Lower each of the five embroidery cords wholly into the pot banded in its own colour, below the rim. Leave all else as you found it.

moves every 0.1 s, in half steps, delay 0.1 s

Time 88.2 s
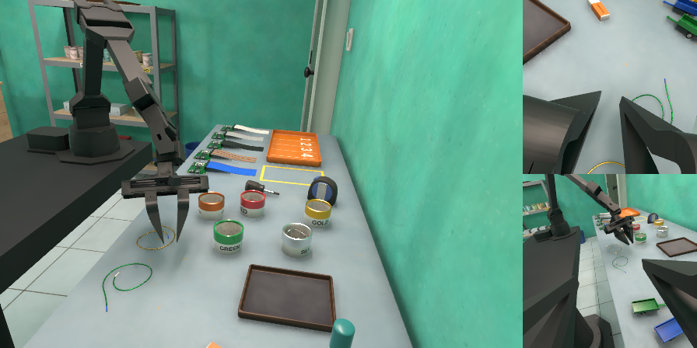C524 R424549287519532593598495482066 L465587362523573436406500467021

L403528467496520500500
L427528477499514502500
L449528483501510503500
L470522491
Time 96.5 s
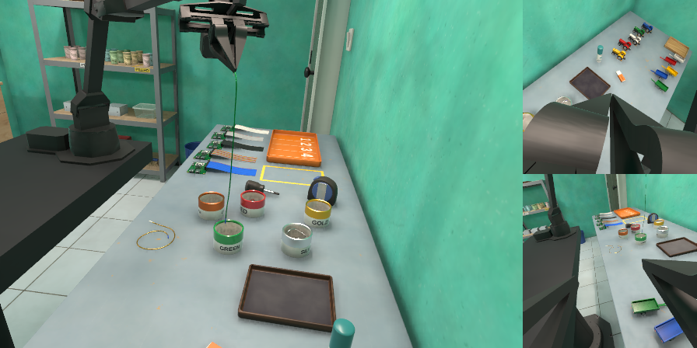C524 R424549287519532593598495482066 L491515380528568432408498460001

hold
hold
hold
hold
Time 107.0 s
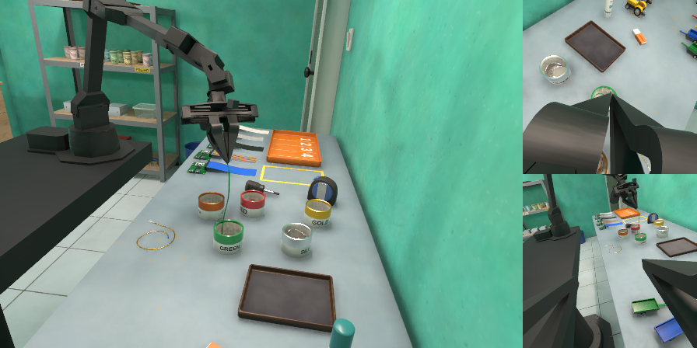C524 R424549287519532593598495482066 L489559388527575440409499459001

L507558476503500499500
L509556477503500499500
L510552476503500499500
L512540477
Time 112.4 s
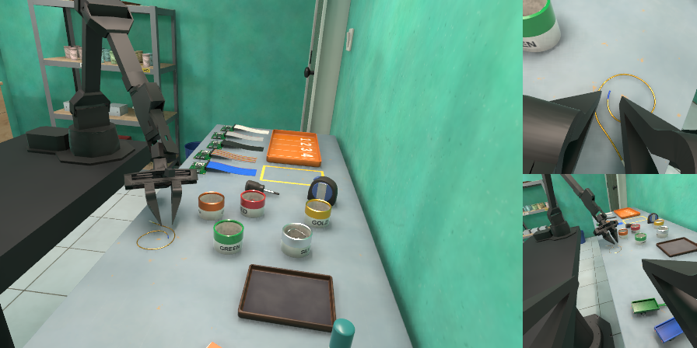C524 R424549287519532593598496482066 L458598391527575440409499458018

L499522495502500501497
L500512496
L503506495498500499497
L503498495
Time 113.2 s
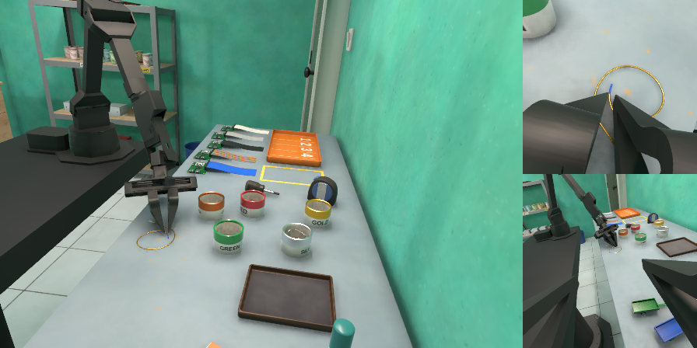C524 R424549287519532593598496482066 L458602391527576441409499458000

L501488494497502498506
hold
hold
L503488495498500499497
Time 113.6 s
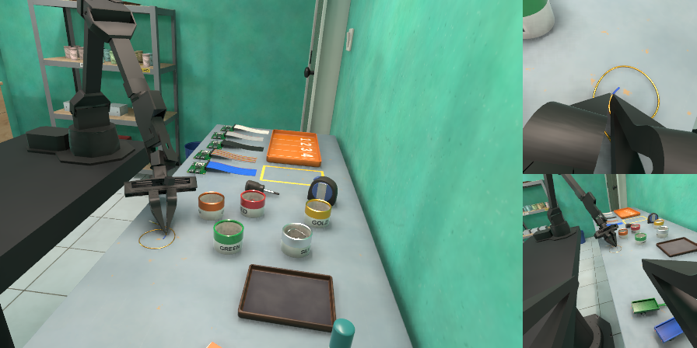C524 R424549287519532593598496482066 L457602391526576440409499458002

hold
L503488495498500499506
L505488496498500496500
hold
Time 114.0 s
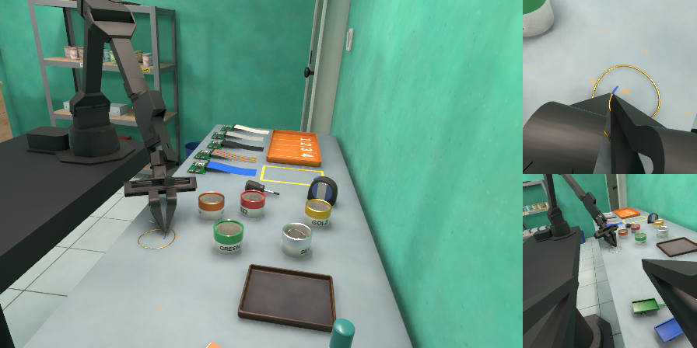C524 R424549287519532593598496482066 L457602391526576440409498458002

L505488496498500496497
hold
L502490497498500499506
L502490497499500497509
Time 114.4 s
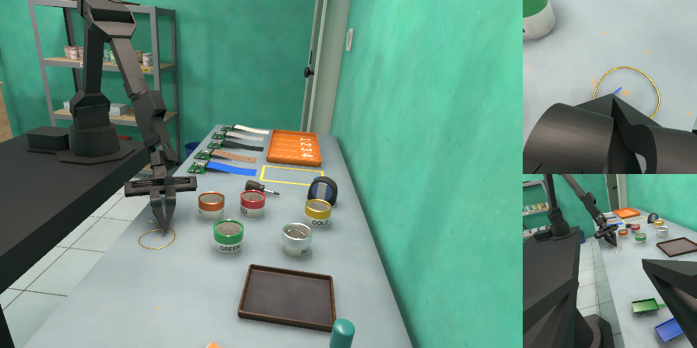C524 R424549287519532593598496482066 L457602391526576440409499458000

L502498497
L499508497500500500500
hold
L499500497500500500500
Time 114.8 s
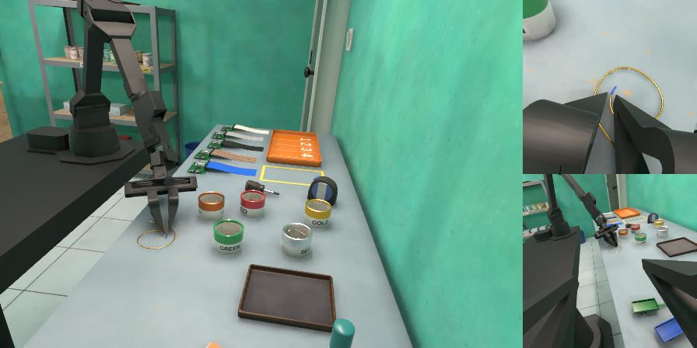C524 R424549287519532593598496482066 L458602391527576440409499458008

L500494496498500499497
hold
hold
hold
hold
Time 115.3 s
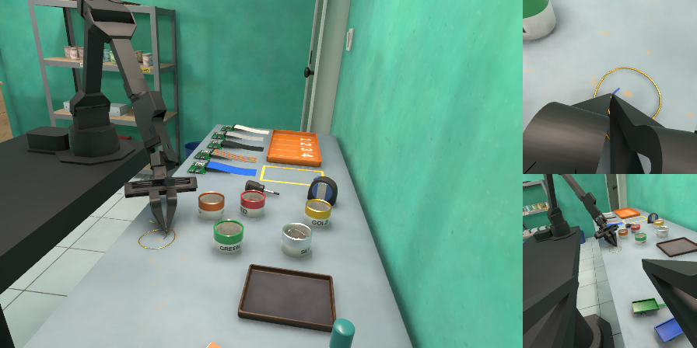C524 R424549287519532593598496482066 L458602391527576440409499458001

hold
L506468494496500495500
L511438493492500493500
L515400490492498490500
L521362489487498487500
L524332491486496485500
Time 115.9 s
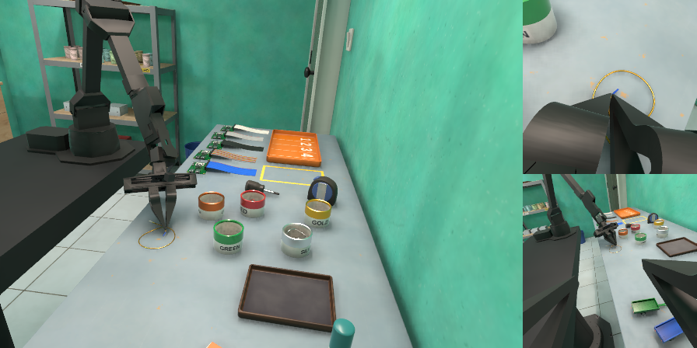C524 R424549287519532593598496482066 L458598391527575440410498457001

L527316490484498484500
L525304489483498482500
L523296488483500482500
L521292492483498482500
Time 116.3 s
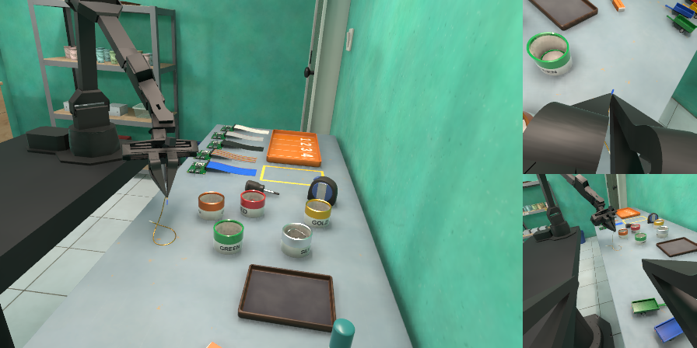C524 R424549287519532593598496482066 L460576390531571437411497454001

L518290497484498484500
L515290498484496484500
L513292498484496484500
L511292504484496484500
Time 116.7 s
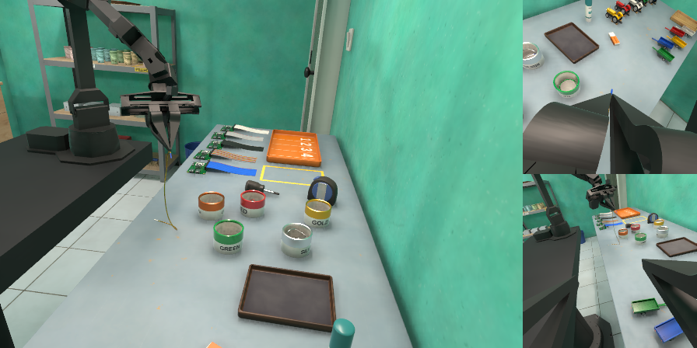C524 R424549287519532593598496482066 L462551389534566433412497452001

L511296509485496486500
L522316513487494487500
L536342517489494491500
L557384522489492491500
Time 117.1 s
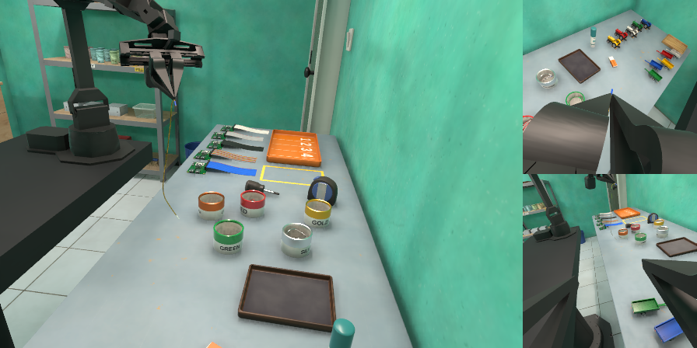C524 R424549287519532593598496482066 L465527389538562431413497450001

L573418526490490494500
L595456529490490494500
L611476529490488494500
L629482534489488491500
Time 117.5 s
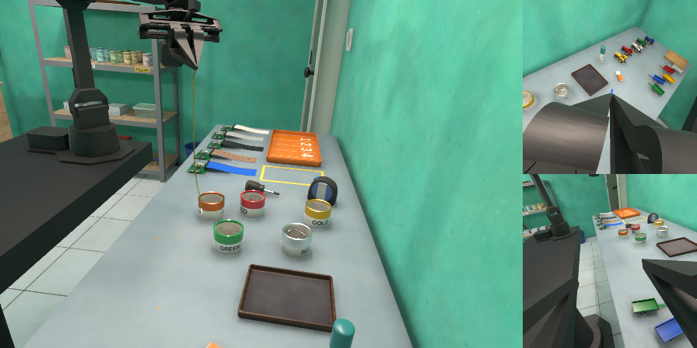C524 R424549287519532593598496482066 L475516393542558430415498447001

L641484538487488490500
L647482539487488490500
L650480541486488492500
L652478542486488492500
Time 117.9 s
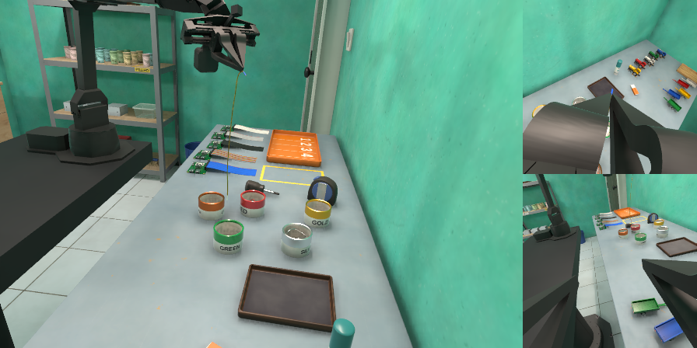C524 R424549287519532593598496482066 L496516398549553430419498442001

L654478544487488490500
L650476546487488490500
L641474545490490489500
L626472543490492489500
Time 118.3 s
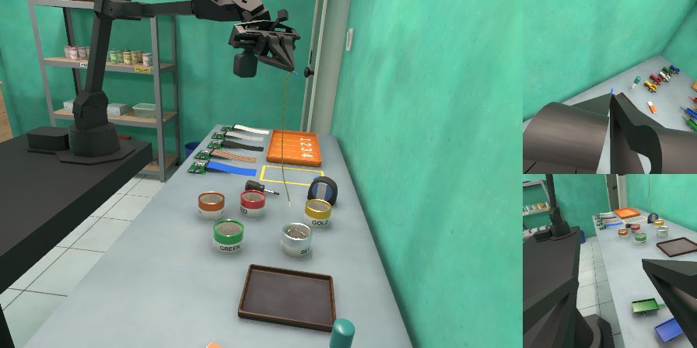C524 R424549287519532593598496482066 L518515404554547431422497437001

L612474539490494489500
L591476531491494492500
L572476524492496493500
L551476517494496494500
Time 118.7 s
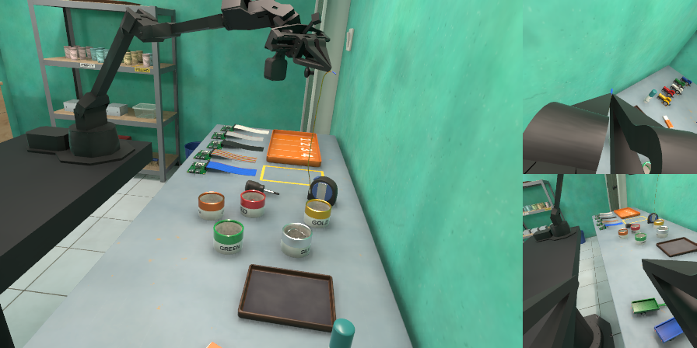C524 R424549287519532593598496482066 L535514410558543431424497435001

L533476511
L519478507
hold
hold
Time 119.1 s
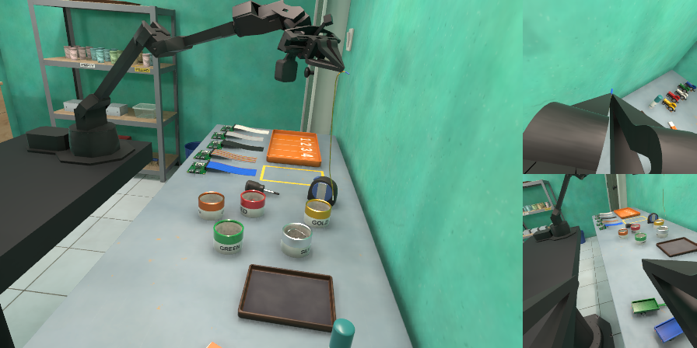C524 R424549287519532593598496482066 L541514411559541431425497434001

hold
hold
hold
hold
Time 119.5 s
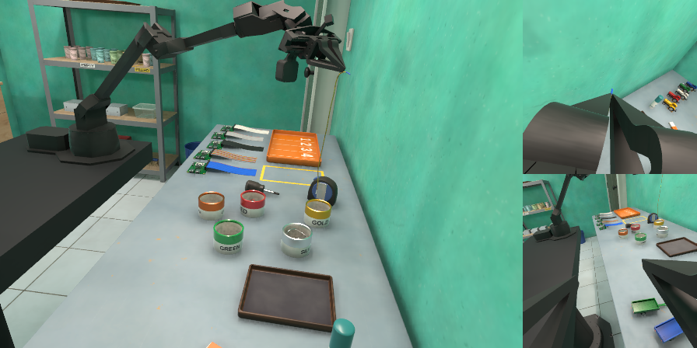C524 R424549287519532593598496482066 L541514411559541431425497434001

hold
hold
hold
hold
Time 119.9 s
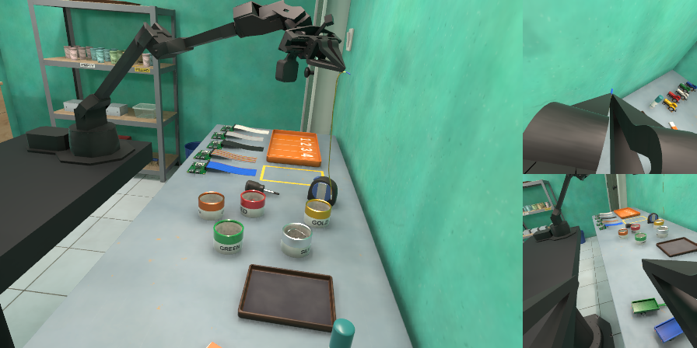C524 R424549287519532593598496482066 L541514411559541431425497434001

hold
hold
hold
hold
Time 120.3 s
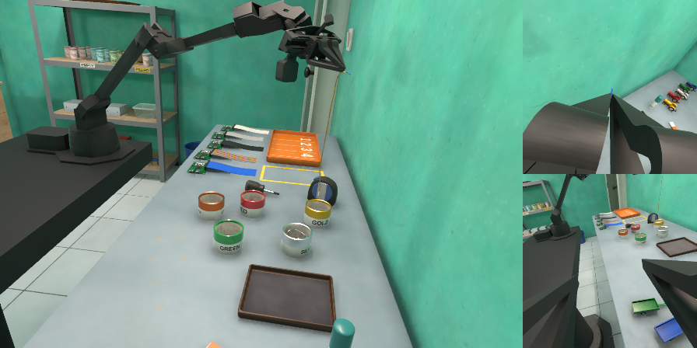C524 R424549287519532593598496482066 L541514411559541431425497434001

hold
hold
hold
hold
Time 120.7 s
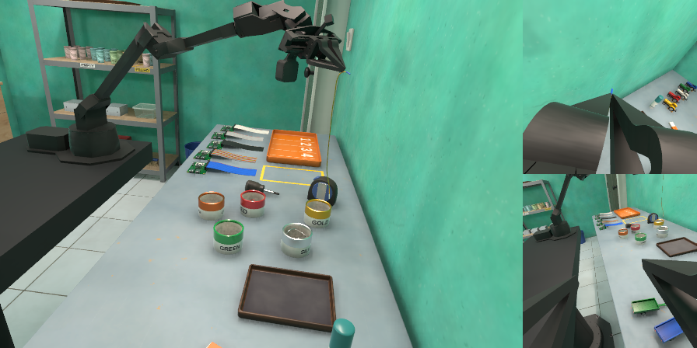C524 R424549287519532593598496482066 L541514411559541431425497434001

hold
hold
hold
hold
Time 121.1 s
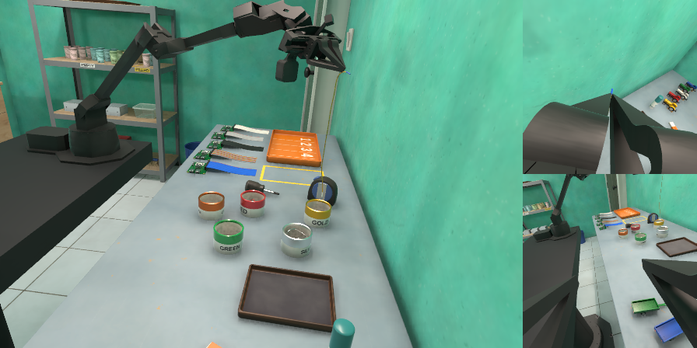C524 R424549287519532593598496482066 L541514411559541431425497434001

hold
hold
hold
hold
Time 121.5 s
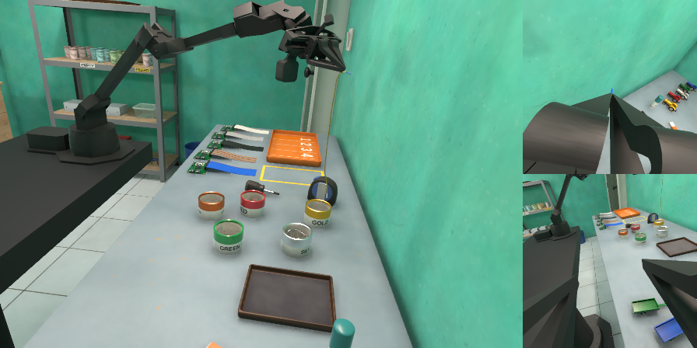C524 R424549287519532593598496482066 L541514411559541431425497434001

hold
hold
hold
hold
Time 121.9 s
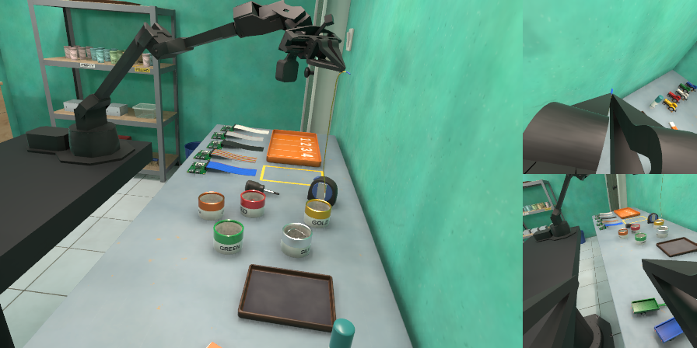C524 R424549287519532593598496482066 L541514411559541431425497434001

hold
hold
hold
hold
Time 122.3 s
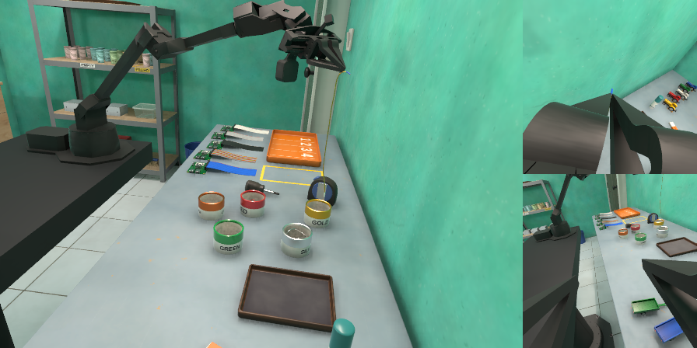C524 R424549287519532593598496482066 L541514411559541431425497434001

hold
hold
L490474505
L482476506500500496500
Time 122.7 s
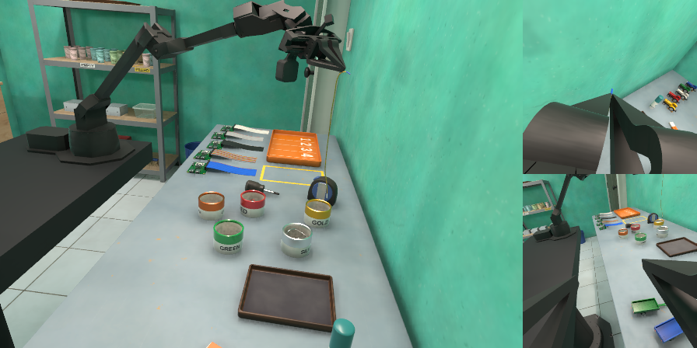C524 R424549287519532593598496482066 L541514411559541431425497434001

L484506500504500498500
L485520493507500500500
L491534483509500501500
L499544474510500503500
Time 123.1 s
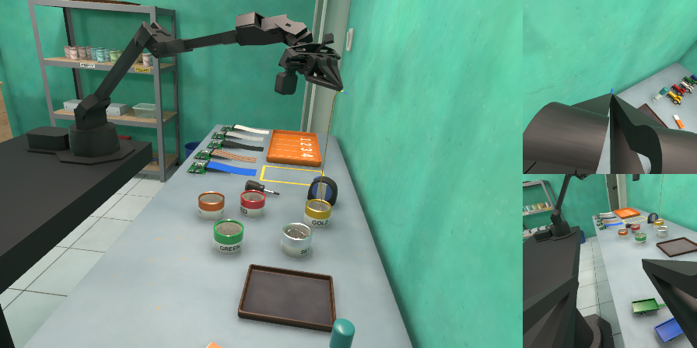C524 R424549287519532593598496482066 L542525411557547433425496434001

L510544471510500503500
L518556471509500505500
L519552472510502503500
L515546474510502503500
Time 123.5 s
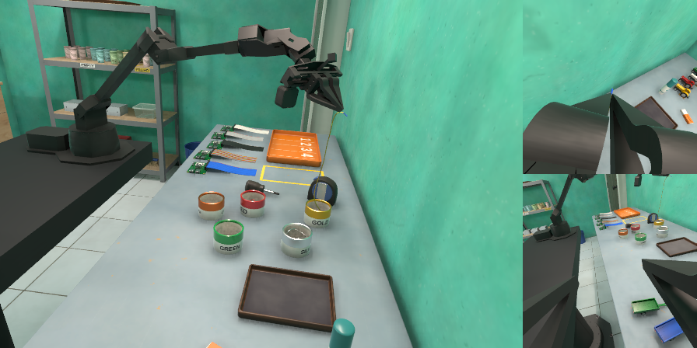C524 R424549287519532593598496482066 L543534408555553436426497433001

L512546479510502503500
L508550484509502505500
L502552489509502505500
L499552495509500505500
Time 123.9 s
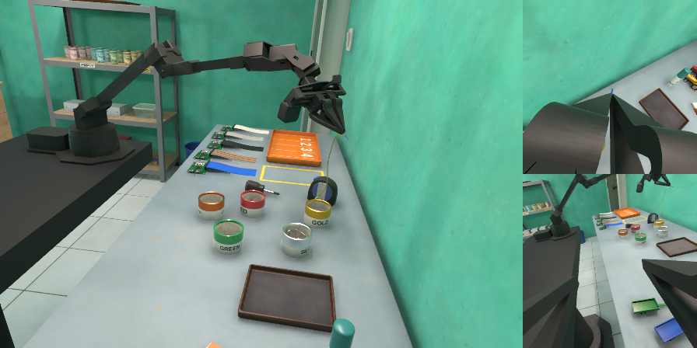C524 R424549287519532593598496482066 L545545405552559438425497434001

L493548500510500503500
L491550506510500503500
L489554510510500503500
L489552514510500503500
